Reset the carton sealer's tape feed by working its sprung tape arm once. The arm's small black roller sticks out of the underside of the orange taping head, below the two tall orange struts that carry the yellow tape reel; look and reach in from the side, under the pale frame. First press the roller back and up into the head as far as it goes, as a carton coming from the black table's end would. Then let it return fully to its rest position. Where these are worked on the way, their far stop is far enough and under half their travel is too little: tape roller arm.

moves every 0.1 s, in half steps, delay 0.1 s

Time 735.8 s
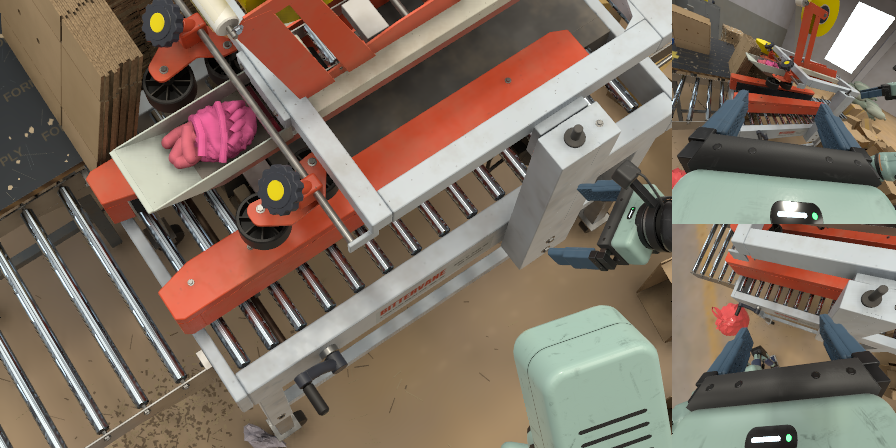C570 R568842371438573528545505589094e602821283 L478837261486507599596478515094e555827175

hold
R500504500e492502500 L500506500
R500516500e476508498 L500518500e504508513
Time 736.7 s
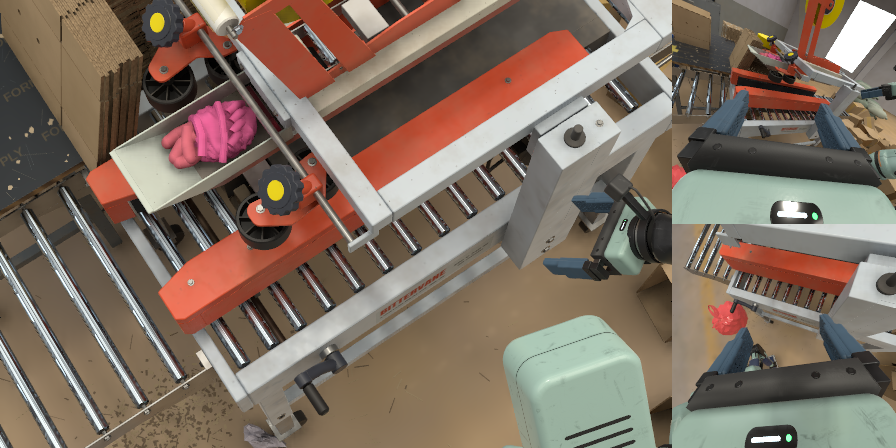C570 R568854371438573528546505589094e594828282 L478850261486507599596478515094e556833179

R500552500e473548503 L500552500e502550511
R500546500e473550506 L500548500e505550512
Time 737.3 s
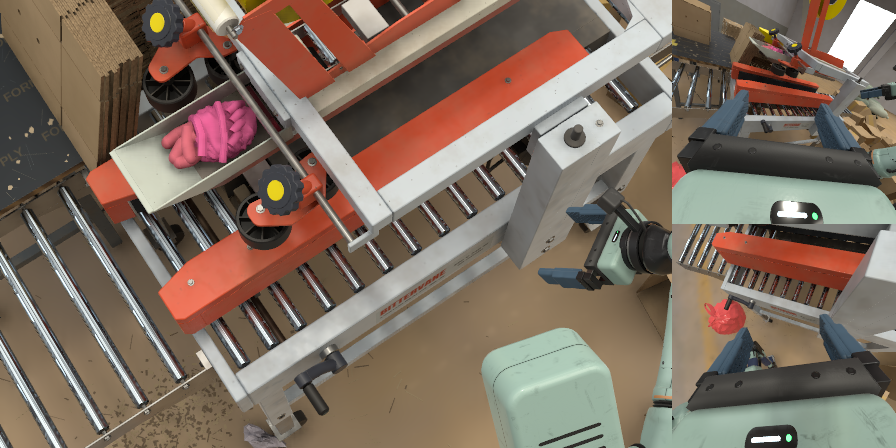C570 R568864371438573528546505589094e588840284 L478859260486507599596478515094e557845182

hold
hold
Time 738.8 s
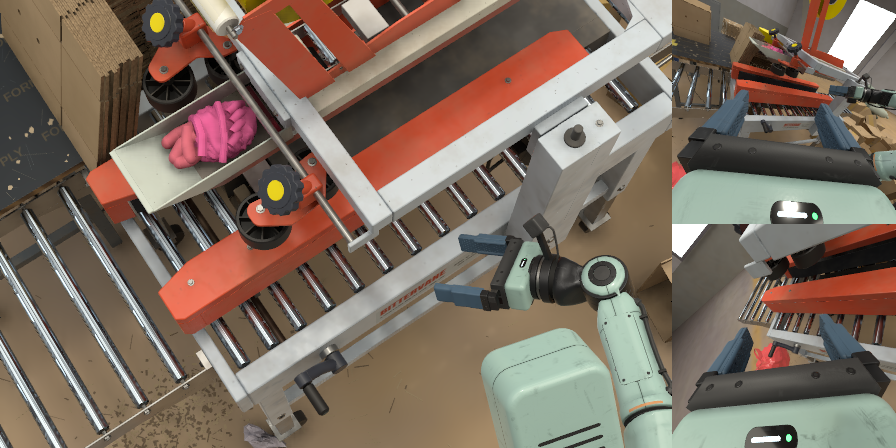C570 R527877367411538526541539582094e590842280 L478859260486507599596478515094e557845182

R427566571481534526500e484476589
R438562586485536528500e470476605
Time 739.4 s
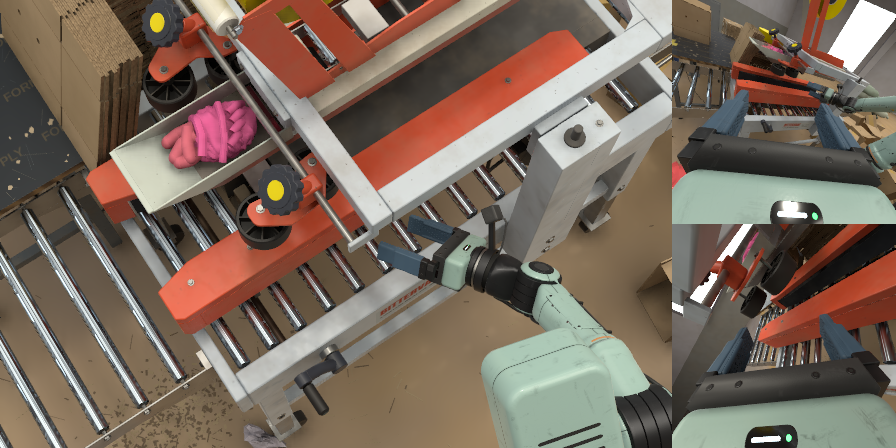C570 R509893387413521546548562562094e582836304 L478860260486507599596478515094e557845182

R478520641514524536500
R481510641519518537500
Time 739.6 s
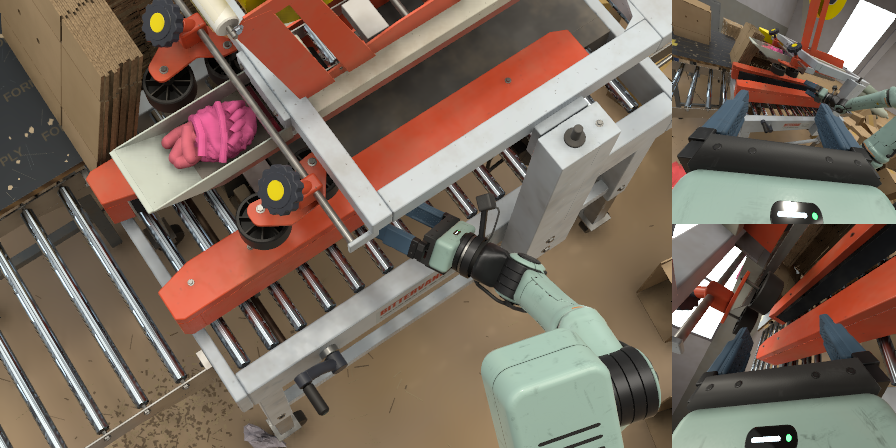C570 R506896398416512553546567558094e575836317 L478859260486507599596478515094e557845182

R480496639521510538500
R476486632523502536500
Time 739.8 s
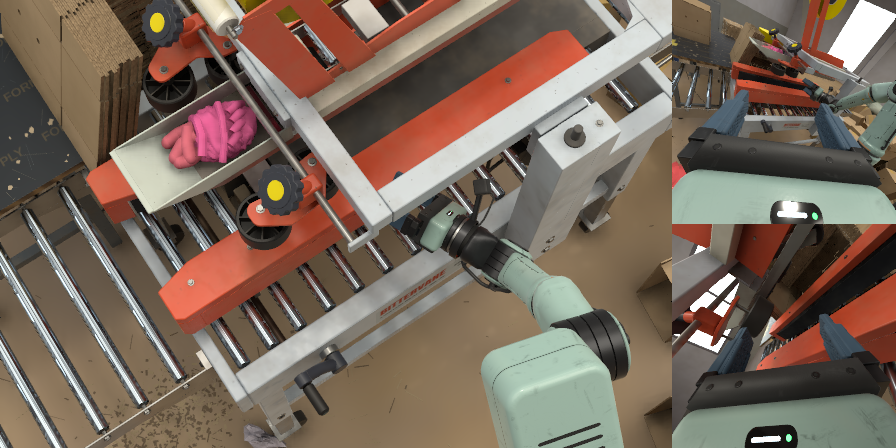C570 R504897410419501558543569559094e568840329 L478859260486507599596478515094e557845182

R474480609522496532500
R476480580518492525500
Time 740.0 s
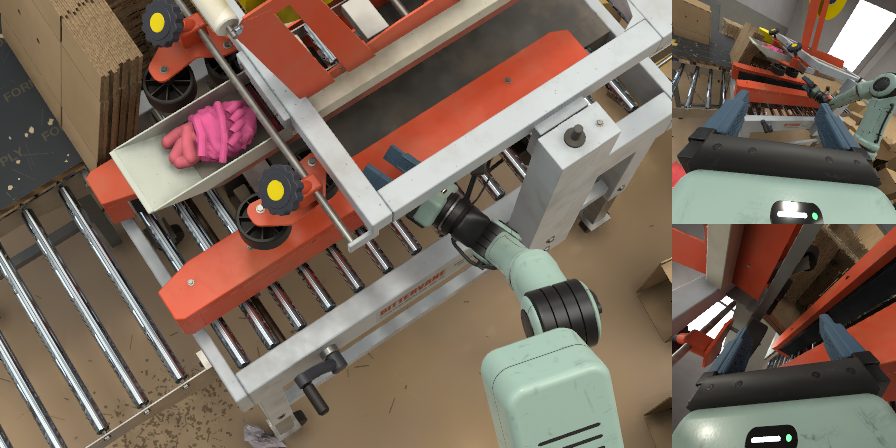C570 R502896421420488559536569562094e561845341 L478859260486507599596478515094e557845182

R484486545512492516500
R492492521
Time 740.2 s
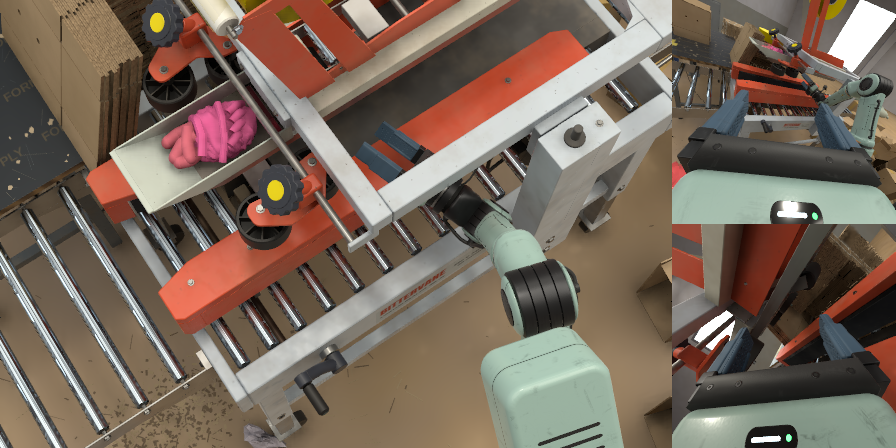C570 R500894429420479556529568567094e556850348 L478860261486507599596478515094e557845182

hold
hold
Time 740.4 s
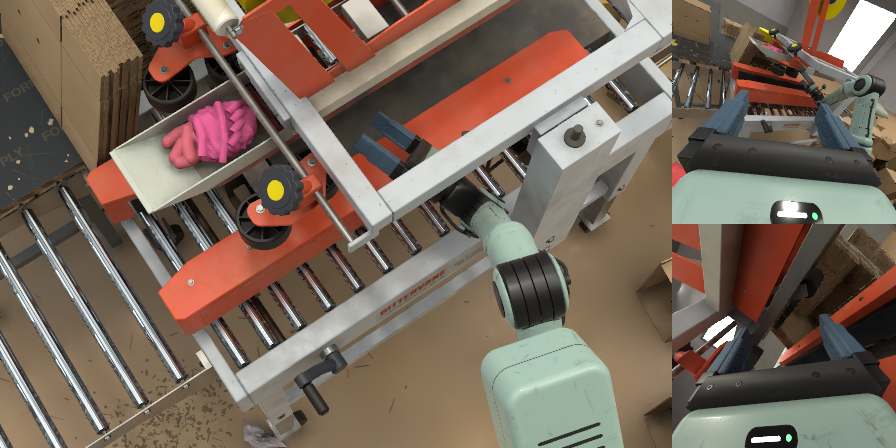C570 R499893432420475554526567569094e555852351 L478859260486507599596478515094e557845182

hold
R490498515501496504500
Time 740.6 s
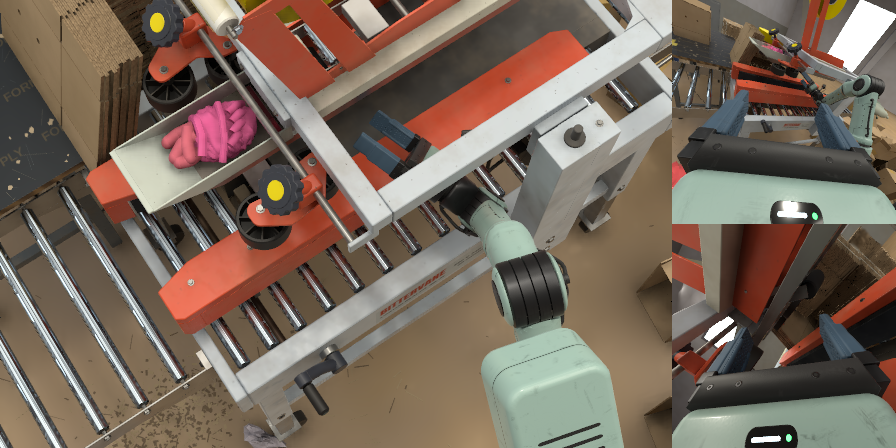C570 R499893432420474554525567570094e554852351 L478859260486507599596478515094e557845182

R478494532505490509500
R466492551507484513500
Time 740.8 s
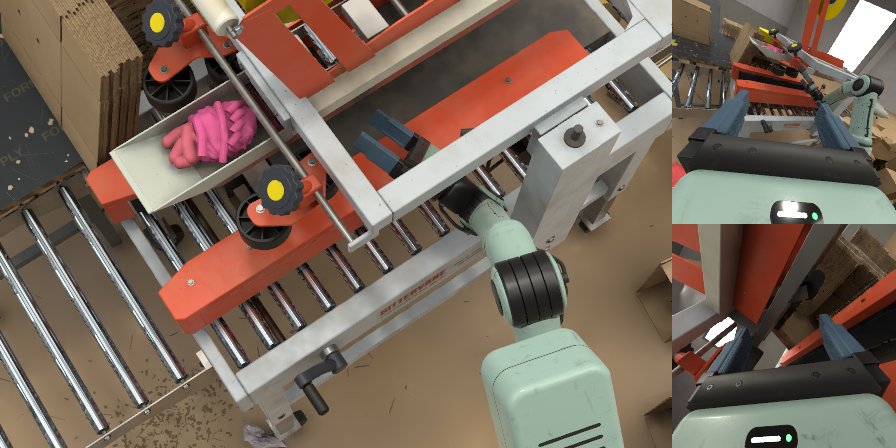C570 R498893433419473553524567570094e554853351 L478859260486507599596478515094e557845182

R461490558509482516500
R471482554511484517500
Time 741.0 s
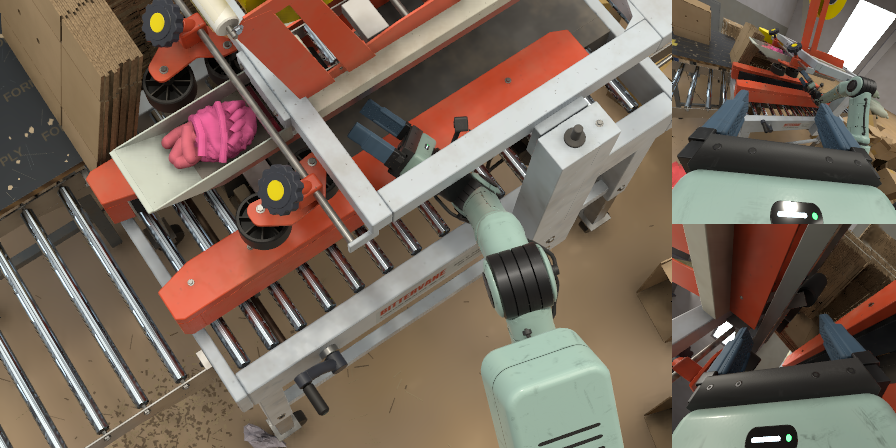C570 R495892438418469548517566573094e552857355 L478860260486507599596478515094e557845182

R486474546512488516500
R500464535514494515500
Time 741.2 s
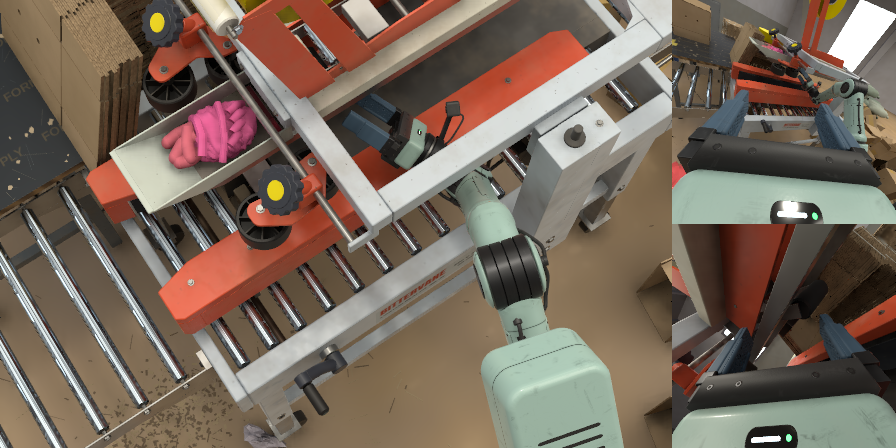C570 R493891442418463543510565576094e549862360 L478860260486507599596478515094e557845182

R512456527515500513500
R512446519519504515500
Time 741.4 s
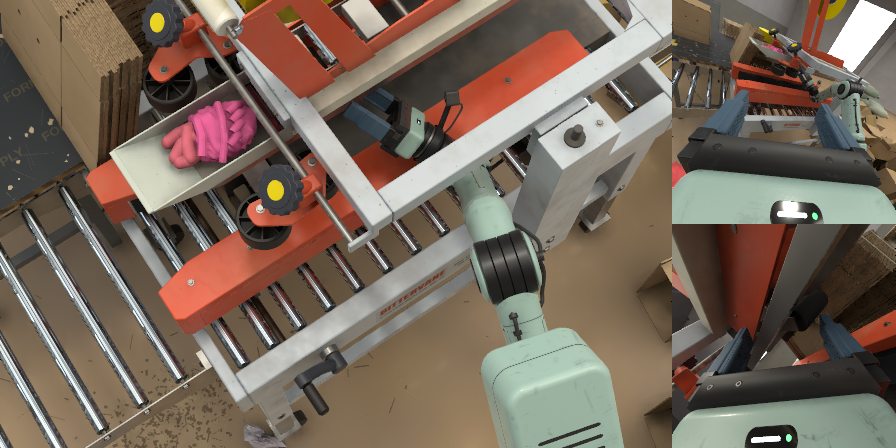C570 R493888445418458540506562578094e549866363 L478859261486507599596478515094e557845182

R515446516521506513500 L500500500
R512450513521506513500
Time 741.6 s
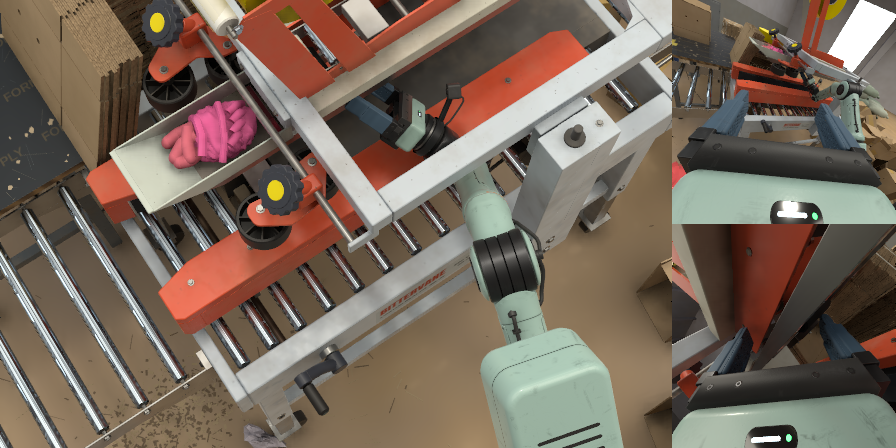C570 R494883447421453538505558581094e549867364 L478860260486507599596478515094e557845182

R507456510519508512500
R504466507515508510500
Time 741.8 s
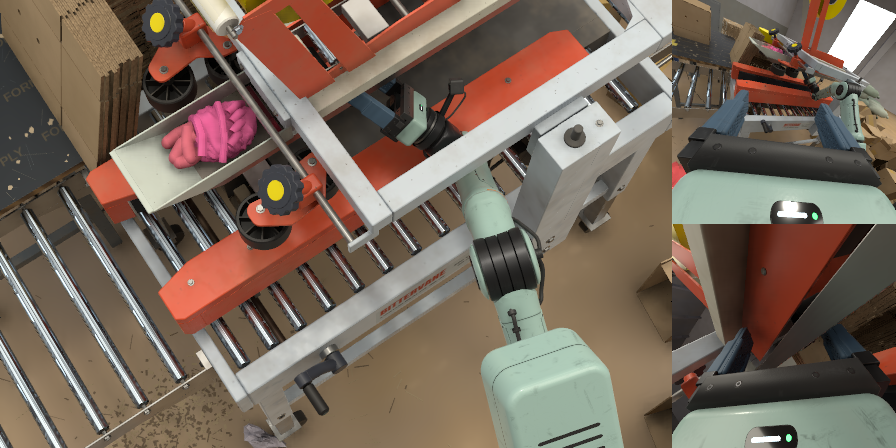C570 R495879448423448537504553585094e549868365 L478859261486507599596478515094e557845182

R501474504511506509500
R500484503
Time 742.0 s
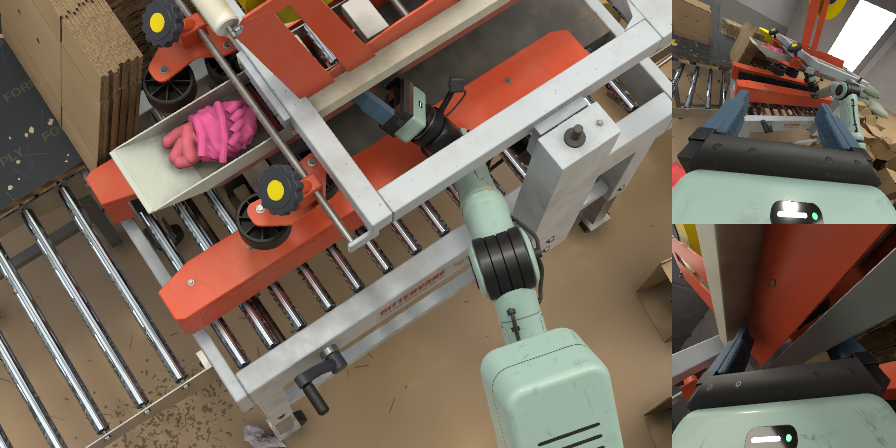C570 R495876449425444536504550587094e548868365 L478860261486507599596478515094e557845182

hold
R499494499
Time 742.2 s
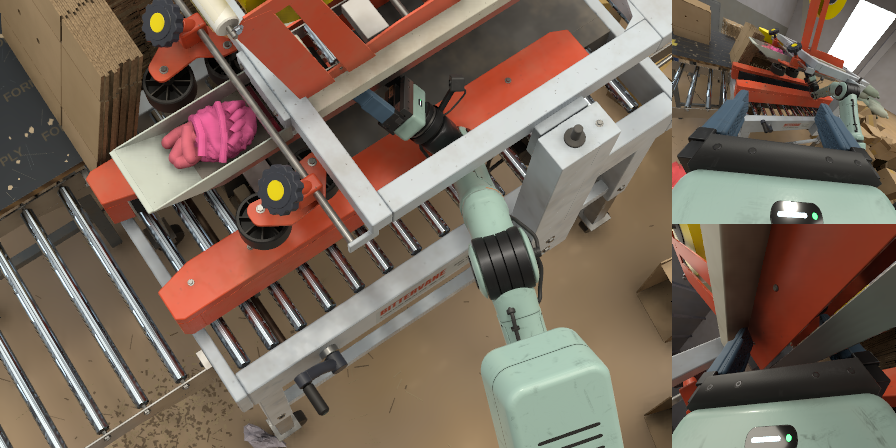C570 R495876449427443536505549587094e548869366 L478859261486507599596478515094e557845182

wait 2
R499510496497496497500
R497528491490494493500
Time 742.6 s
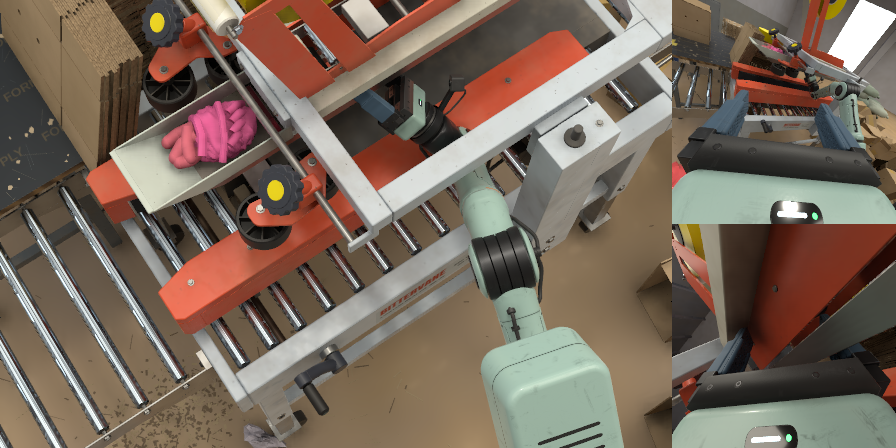C570 R495876449427443536505549587094e548869366 L478859261486507599596478515094e557845182

R495548488484492485500
R495556488479492484500
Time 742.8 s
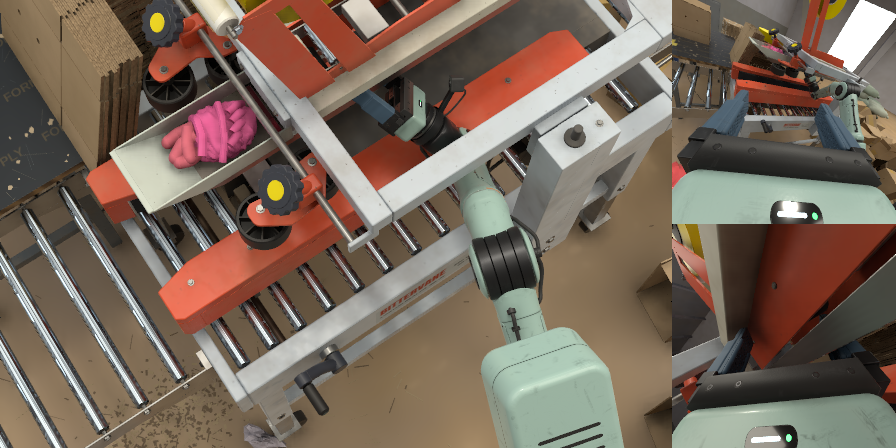C570 R495876449426443536504550586094e548868365 L478859261486507599596478515094e557845182

R491560484478494482500
R487556480479498484500
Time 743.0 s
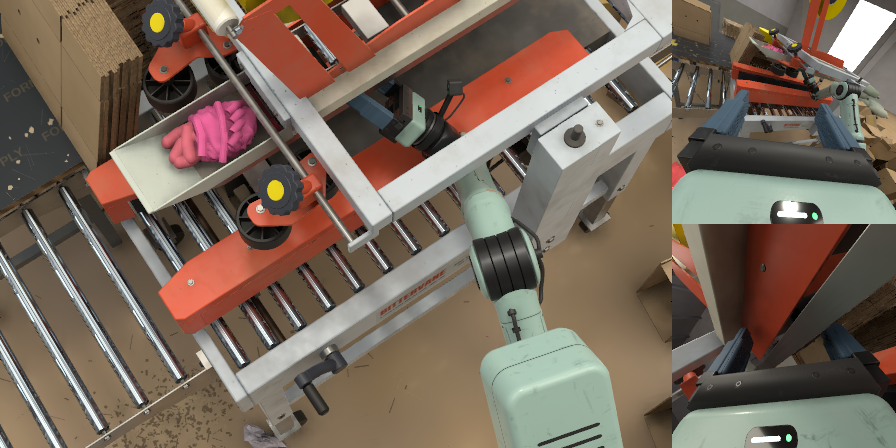C570 R494880448422449537504554584094e549867365 L478860261486507599596478515094e557845182

R491548470482502484500
R503538462485508484500
